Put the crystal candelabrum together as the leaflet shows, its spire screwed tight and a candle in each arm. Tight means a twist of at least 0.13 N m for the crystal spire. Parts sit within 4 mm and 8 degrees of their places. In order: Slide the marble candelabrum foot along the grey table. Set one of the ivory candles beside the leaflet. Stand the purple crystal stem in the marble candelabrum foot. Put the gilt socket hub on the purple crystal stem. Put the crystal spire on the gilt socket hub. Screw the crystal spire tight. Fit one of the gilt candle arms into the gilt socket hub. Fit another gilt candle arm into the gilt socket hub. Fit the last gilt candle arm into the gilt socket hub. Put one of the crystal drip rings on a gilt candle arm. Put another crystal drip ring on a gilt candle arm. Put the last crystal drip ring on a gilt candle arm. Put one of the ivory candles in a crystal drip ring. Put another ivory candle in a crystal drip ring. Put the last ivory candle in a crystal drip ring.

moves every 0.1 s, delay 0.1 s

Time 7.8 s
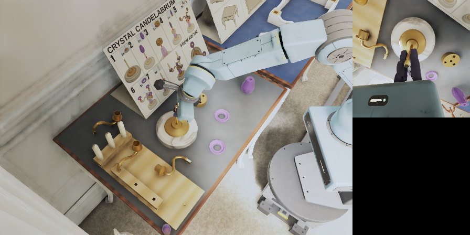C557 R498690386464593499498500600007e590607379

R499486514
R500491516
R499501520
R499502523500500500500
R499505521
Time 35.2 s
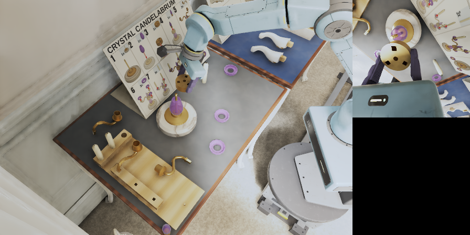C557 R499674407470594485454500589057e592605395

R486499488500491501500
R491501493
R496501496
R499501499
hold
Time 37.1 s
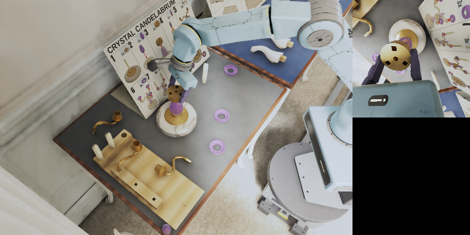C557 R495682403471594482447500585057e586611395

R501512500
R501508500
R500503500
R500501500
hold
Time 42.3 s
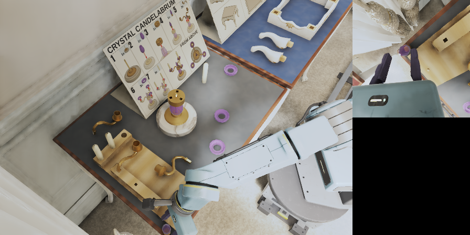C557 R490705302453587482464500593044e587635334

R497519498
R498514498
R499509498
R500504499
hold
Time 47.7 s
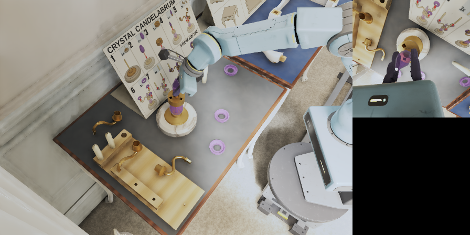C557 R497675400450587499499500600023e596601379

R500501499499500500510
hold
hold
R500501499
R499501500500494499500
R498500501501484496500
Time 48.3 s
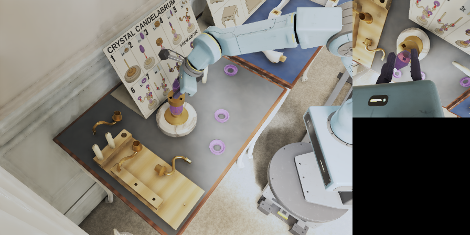C557 R497675400450587499498500600034e596602380

R497500501501473495500
R496500499502463495500
R496500497502456495500
R496500495503452496500
R496500495504450496500
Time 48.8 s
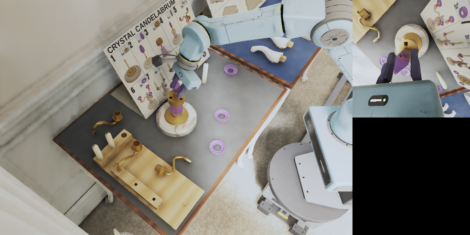C557 R496676399467591475439500579034e588609395

R498500494505450497500
R499500494505451498500
R500499494505453499500
R500501495505457500500
R502501495506457501500
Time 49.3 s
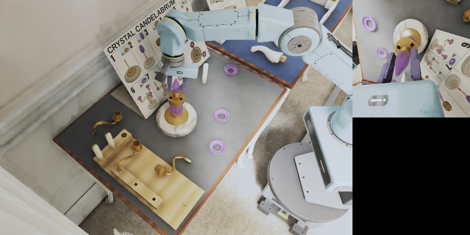C557 R495675396499595468400499499034e575626401

R503501495506458501500
R503500495505456502500
R504501496504455503500
R505501496504454504500
R506500497504451505500
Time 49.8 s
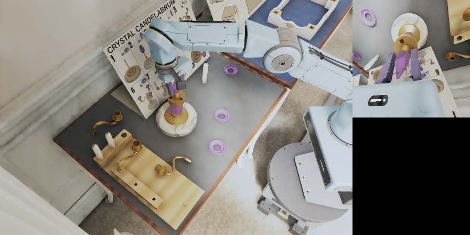C557 R497676394515598485433499426034e570633396

R506499498503449506500e510481497
R506499499501449506500e514478503
R506500501500449506500
R507500501499448507500
R506499503498449506500
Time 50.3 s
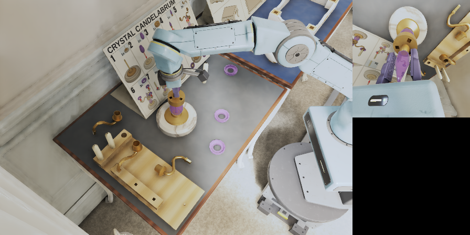C557 R500676393510599502524499403034e578621397

R505499504497450506500
R504500504496449505500
R504499505497449503500
R502500506498449502500
R501501507499450501500
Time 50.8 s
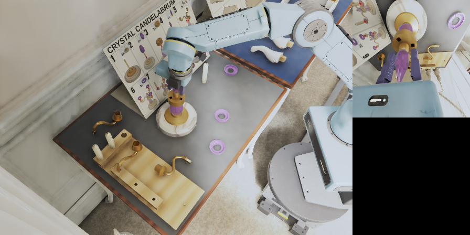C557 R502676395500600501590500457034e583616403

R500500507500451500500
R499500506500452500500
R498500507500451500500e498507514
R497500506500451500500e495514521
R495500505500450500500e492520525
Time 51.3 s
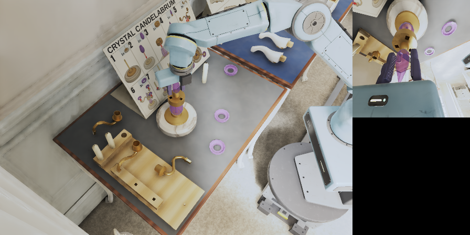C557 R502676399499600500583500555034e583619412

R495500503500458500500e493518519
R496500501500470500500e494511507
R497500499500484500500
R498500498500495500466
hold
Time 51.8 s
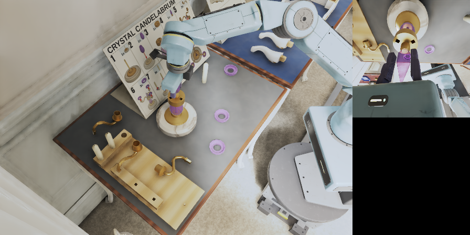C557 R500676400499600500540501592034e580624417

hold
R500500499
hold
hold
hold
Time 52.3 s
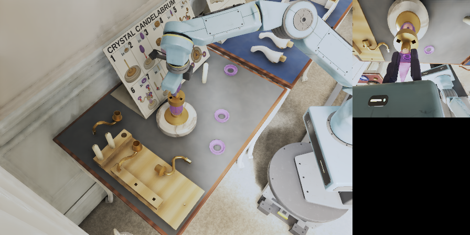C557 R500676400499600500540500592024e580624417

hold
R501500499500511500500
R502500498500524500500
R503501497500536500500e504489490
R504501496500545500500e506482479
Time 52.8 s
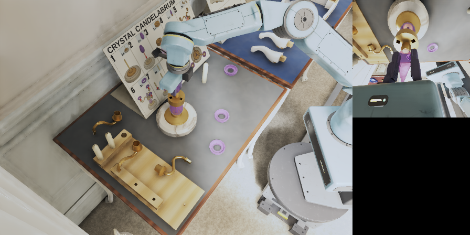C557 R501676399499600500561501579023e581622415

R503501495500549499500e506484475
R503501495499550499500e504489480
R502501495499549500500e502493487
R501501495499550500500e500496490
R500501495499551500500e500498491
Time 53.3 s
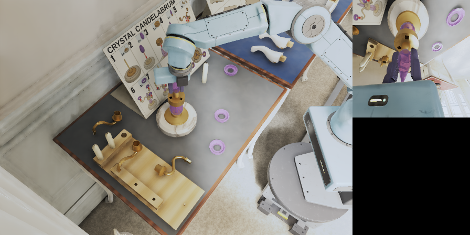C557 R502676397499600500600501508024e583617406

R499501495499551500500e499499491
R498501495499551500500e498500490
R498501496499551500500e497500490
R497501497499551500500e497502491
R496501498499553500500
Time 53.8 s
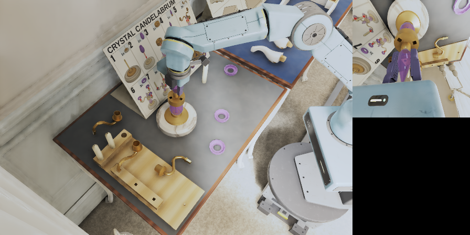C557 R500676394499600500555501416024e582617399

R496501499499555500500
R496501500499555500500
R496501501499555500500
R496501502499554500500
R497501502499554500500
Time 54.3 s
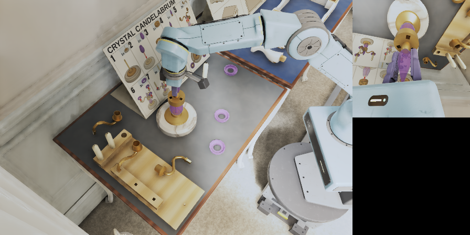C557 R498676394500600500467500406023e580619394

R498501503499554500500
R498501504499555500500
R499501505499555500500
R500501505499553500500
R501501505499554500500
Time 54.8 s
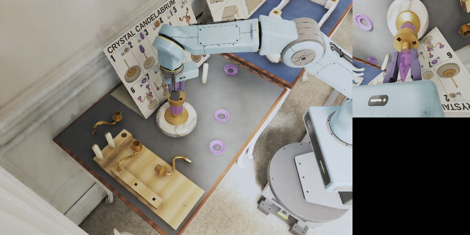C557 R496676397500600500401500489023e577622389

R502501504499549500500
R502501503499538500500
R502501501499525500500
R501501500499511500500
hold
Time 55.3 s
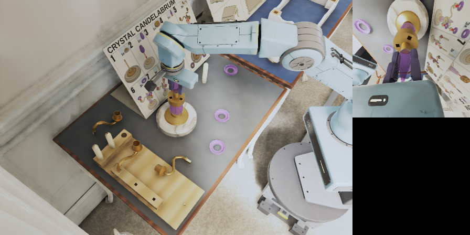C557 R496676399500600500416500554023e577621387

hold
R500501499499500500510
hold
hold
R501501499500499500500
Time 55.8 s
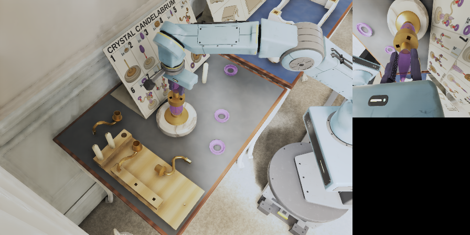C557 R496676399500600500418500557034e577621387

R500501499500494500500
R498501499500484500500
R496501497500471500500
R497500495500457500500e498502510
R499500494500449500500e500499510
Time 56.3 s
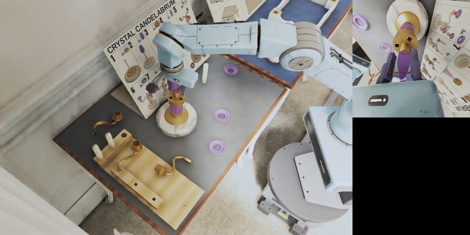C557 R495676398500600500404500528034e577622389

R500499494500446500500
R502500493500447500500
R503500494500447500500
R505500494500447500500
R505501495500447500500
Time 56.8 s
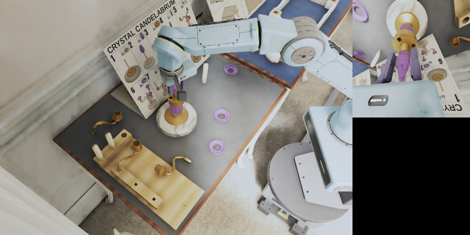C557 R496676394500600500426500433034e578620393

R506500497500447501500
R507499498500446501500
R508499499500447500500
R507500501500447500500
R507500503500446500500
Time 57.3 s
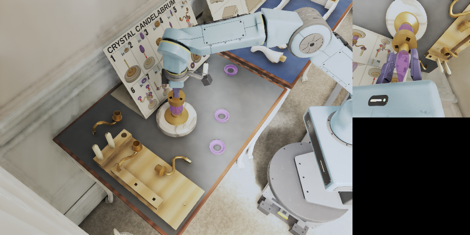C557 R499676393500600499508499400034e581617396

R506500504500447501500
R505500504500447501500
R504500506501448500500
R503500506501449500500
R502500506500449500500e501502516
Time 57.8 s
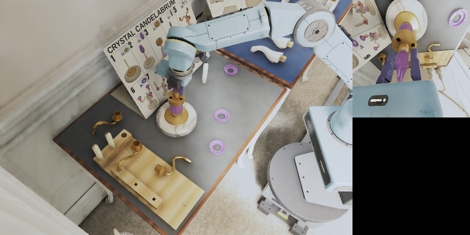C557 R502676395500600500589500454034e583615402

R501500507499450500500
R499501508500451500500
R497500506500451501500e498507513
R496500505500450500500e495514521
R496500506500451500500e493519525
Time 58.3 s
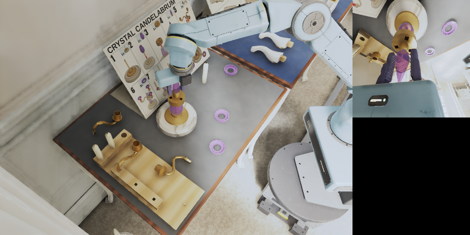C557 R502676398499600500589501546034e583617410

R495500503500459500500e493518519
R496500500500469500500e494512508
R497500499500483500500
R498500499500494500466
hold
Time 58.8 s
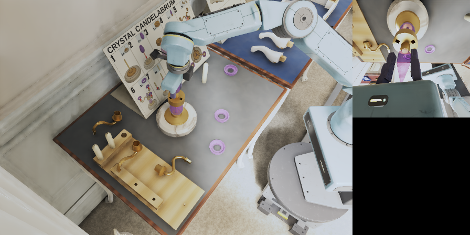C557 R500676400500600500541501591034e580624417

hold
R500500499
hold
hold
hold
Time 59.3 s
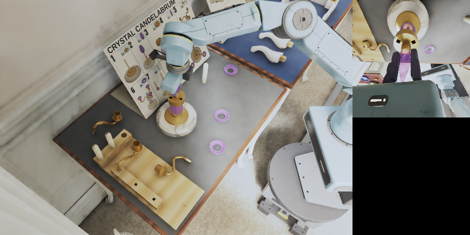C557 R500676400500600500541500591024e580624417

hold
R501500499500511500500
R502500498500524500500
R503501497500537500500e505489489
R504501496500546500500e507482478
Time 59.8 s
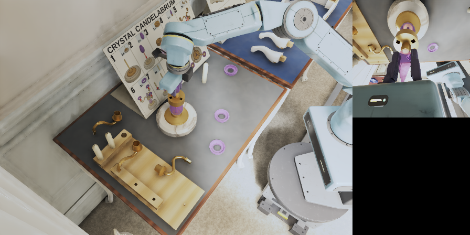C557 R501676399500600500562501578023e581622415

R503501495500549500500e506483475
R502501495500550500500e504488481
R501501495499550500500e502494487
R501501495499550500500e501496489
R500501495499550500500e499497490
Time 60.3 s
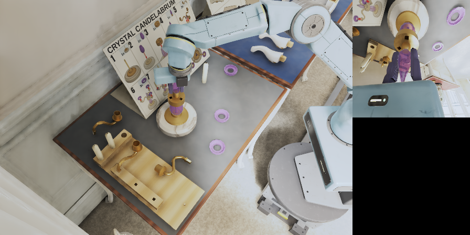C557 R502676397499600500600501496024e583616405

R499501495499551500500e499498491
R498501495499552500500e498500491
R497501496499553500500
R497501497499553500500
R496501498499554500500
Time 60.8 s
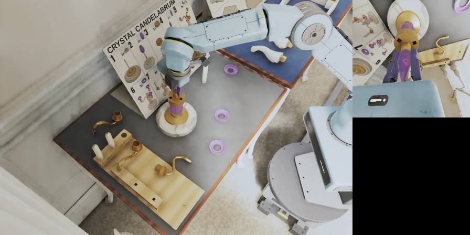C557 R500676395499600500561501420024e582616400

R496501499499554500500
R496501500499555500500
R496501501499554500500
R496501502499554500500
R497501503499554500500
